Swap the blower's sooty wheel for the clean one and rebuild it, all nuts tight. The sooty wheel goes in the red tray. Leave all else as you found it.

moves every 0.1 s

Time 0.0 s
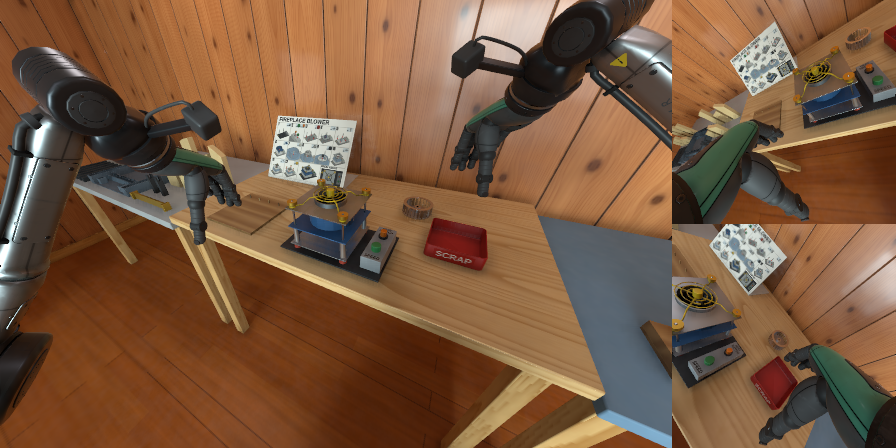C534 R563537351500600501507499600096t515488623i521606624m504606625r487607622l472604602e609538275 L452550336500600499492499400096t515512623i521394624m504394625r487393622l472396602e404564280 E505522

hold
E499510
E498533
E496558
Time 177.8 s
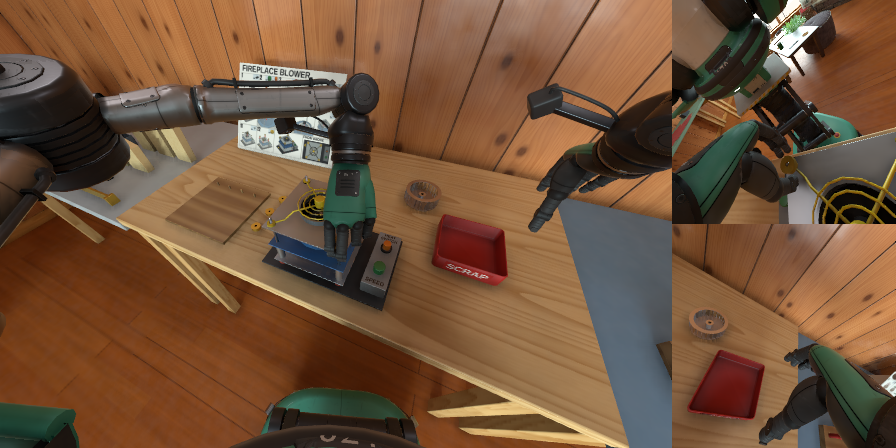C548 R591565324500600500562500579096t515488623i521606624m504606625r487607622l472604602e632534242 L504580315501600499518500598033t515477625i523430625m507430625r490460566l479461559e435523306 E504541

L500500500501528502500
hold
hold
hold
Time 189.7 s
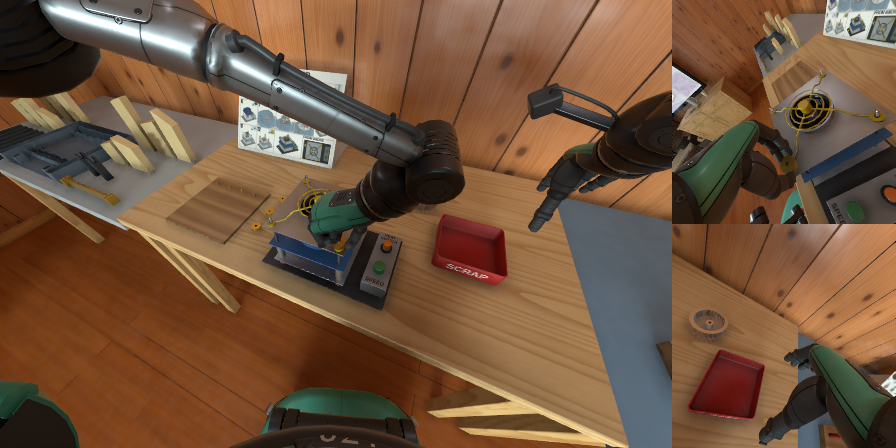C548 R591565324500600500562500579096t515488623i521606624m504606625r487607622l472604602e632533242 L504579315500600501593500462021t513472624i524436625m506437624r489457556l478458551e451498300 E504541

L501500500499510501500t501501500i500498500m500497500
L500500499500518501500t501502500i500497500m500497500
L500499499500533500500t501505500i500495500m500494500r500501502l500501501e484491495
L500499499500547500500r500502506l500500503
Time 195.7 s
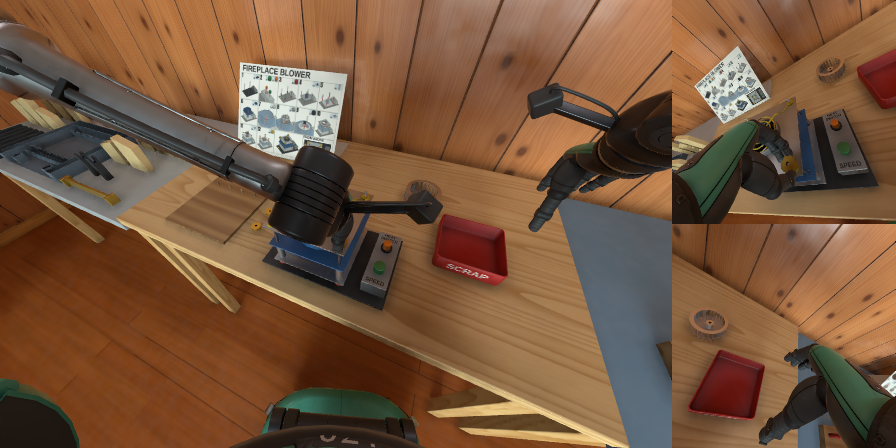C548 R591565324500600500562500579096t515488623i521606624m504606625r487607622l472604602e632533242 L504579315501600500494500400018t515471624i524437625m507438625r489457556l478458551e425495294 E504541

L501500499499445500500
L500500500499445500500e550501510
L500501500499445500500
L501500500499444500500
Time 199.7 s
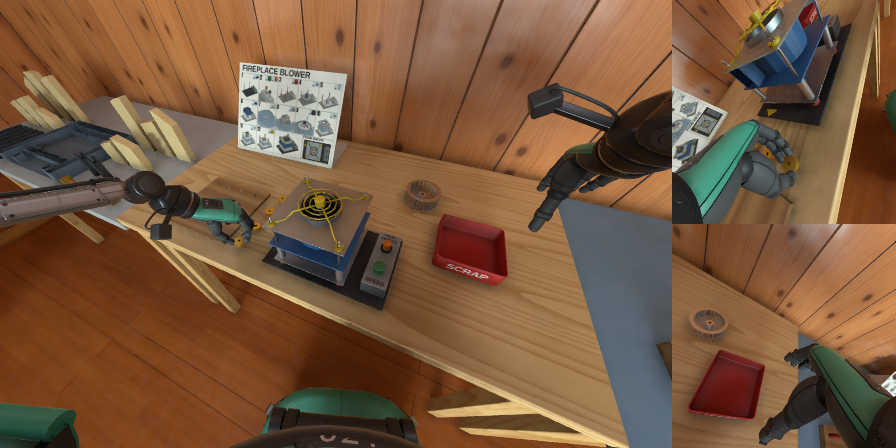C548 R591565324500600500562500579096t515488623i521606624m504606625r487607622l472604602e632533242 L440615341500600499410500457018t515471625i524437625m507439625r489457556l478458551e383532266 E504541

L500513500501500500500
L500509499
L500504499
hold
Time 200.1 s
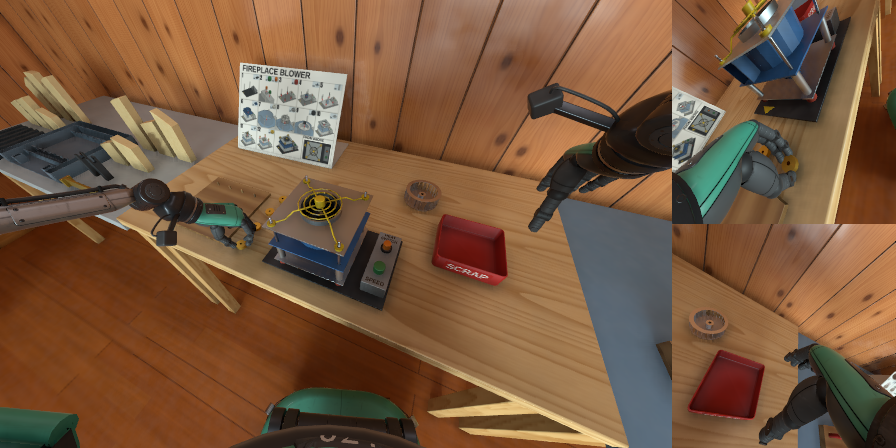C548 R591565324500600500562500579096t515488623i521606624m504606625r487607622l472604602e632533242 L440617342500600500410500456018t514471625i524437625m507439625r489457556l478458551e383533267 E504541

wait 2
L500501499t502494499i500504499m500501500
L500500499t499500500i500500501m500500501
Lt500501500i500499500m500499500
L500500499t500502500i500498500m500498500
Li500498499m500497499
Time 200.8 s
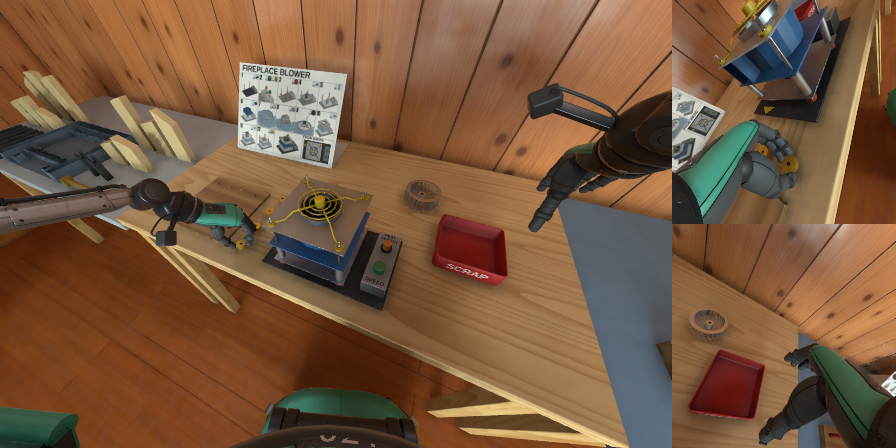C548 R591565324500600500562500579096t515488623i521606624m504606625r487607622l472604602e632533242 L441617341500600500410500457021t514473625i524435626m507438626r489457556l478458551e383533266 E504541

L500498500t500503500i500497500m500497500
L500492500t501507500i500492500m500491500r500502504l501502502
L500485500t501507500i500492500m500490500r500501504l500501503
L500477500r500502507l501502505
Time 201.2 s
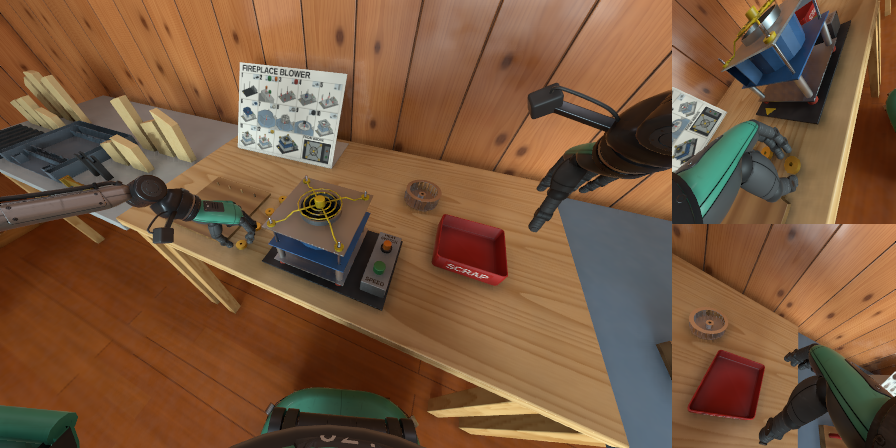C548 R591565324500600500562500579096t515488623i521606624m504606625r487607622l472604602e632533242 L440614341500600500410500456035t515479625i524428625m507429625r490458558l478459553e383532265 E504541

L500469500r500500504
L500461499r500500504
L500455499r500500502l500500502
L500449500r500500502
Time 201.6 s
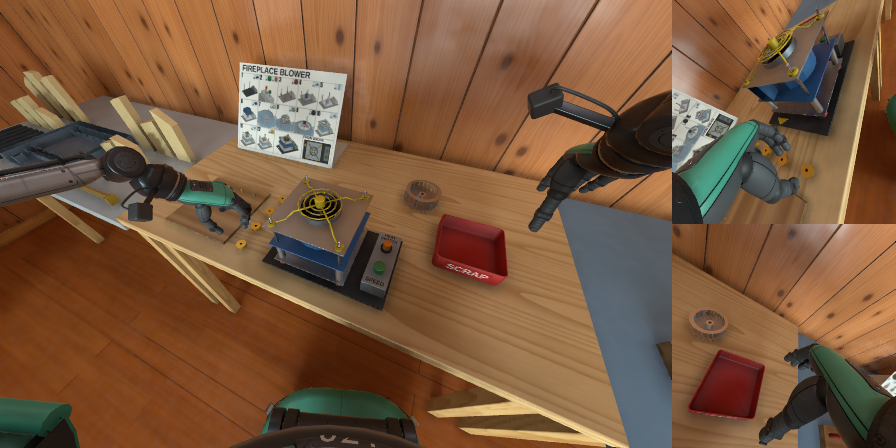C548 R591565324500600500562500579096t515488623i521606624m504606625r487607622l472604602e632533242 L440598341500600501410500457040t515481625i524426625m507426625r490459563l478460557e381530261 E504541

L501446500499499500500r500500502l500500502
L503445499e498490497
L508447499500497500500r500501501e500489500
L522453499500492500500l501500501e504488504
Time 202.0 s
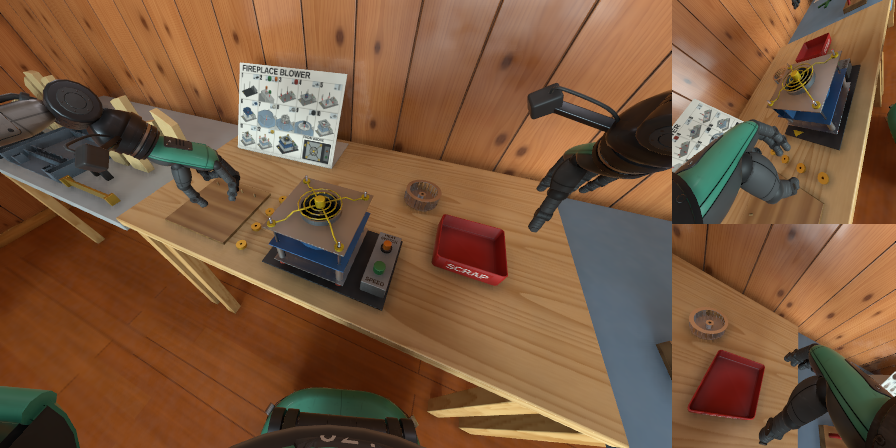C548 R591565324500600500562500579096t515488623i521606624m504606625r487607622l472604602e632533242 L441578341500600500411500455040t515481625i524426625m507426625r490459565l478460559e380526259 E504541

L536463498499487500500r500501501e505486510
L547476498499483499500e508484515
L553487498500481499500
L554495498500480499500
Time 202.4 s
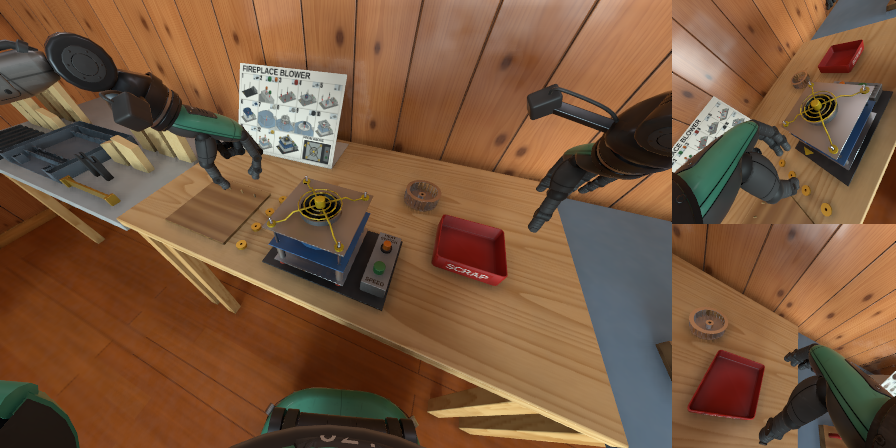C548 R591565324500600500562500579096t515488623i521606624m504606625r487607622l472604602e632533242 L460564341500600500424499435040t515481625i524426625m507426625r490460566l479461559e384520265 E504541

L552498498500480499500
L547500498500482499500e523479528
L543501498501484499500e525478526
L538501497500486499500e526481524
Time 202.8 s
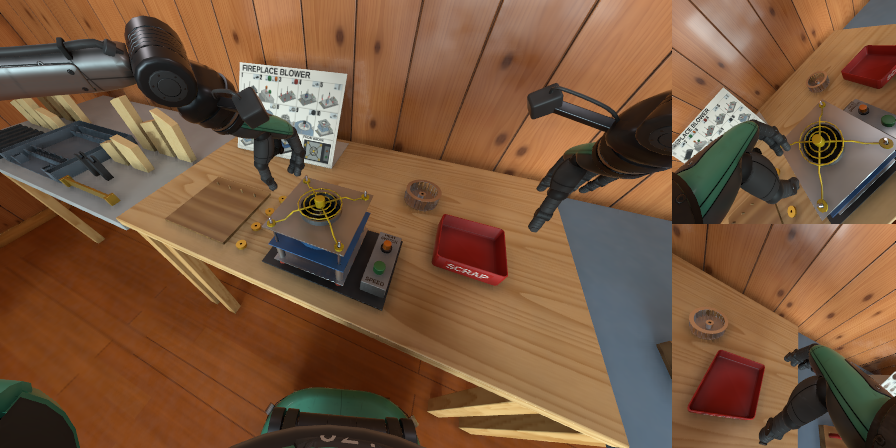C548 R591565324500600500562500579096t515488623i521606624m504606625r487607622l472604602e632533242 L481564340500600500444500417040t515481625i524426625m507426625r490460566l479460559e393511278 E504541

L532502498500487500500e526484522
L526503499500489500500e523487518
L521504499500491499500
L514506499500494499500
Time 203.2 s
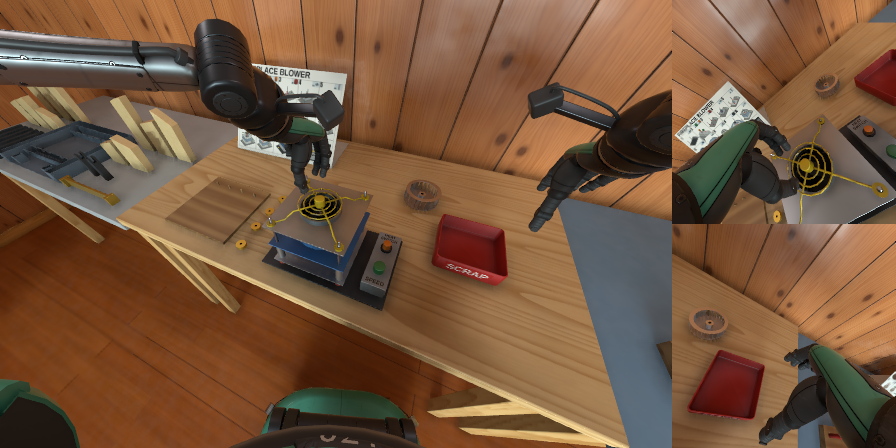C548 R591565324500600500562500579096t515488623i521606624m504606625r487607622l472604602e632533242 L492565340500600500458500409040t515481625i524426625m507426625r490460566l479460559e403505286 E504541

L507508499500497500500
hold
hold
hold
